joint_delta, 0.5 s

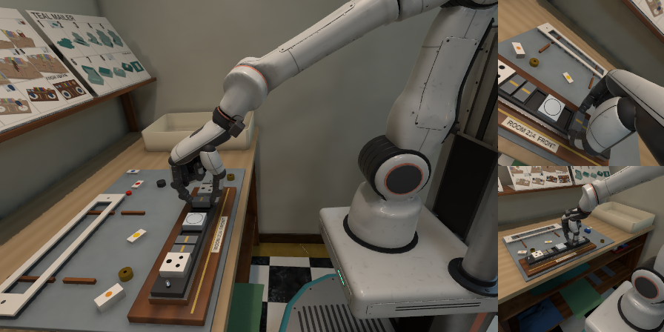R joints 5 -18 136 -9 30 -6, 500 -21 82, -1 0 -100, 99 -10 -1, 22, tips 21 36 176, 21 95 178, 9 64 89, -15 61 80, -31 59 72. Torso joints 362. Base. Camera 371 519 429, 1 -90 -45, -100 2 -6

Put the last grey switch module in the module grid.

R499506505497486514485t501518496i503483495m500500500r500500500l501500500
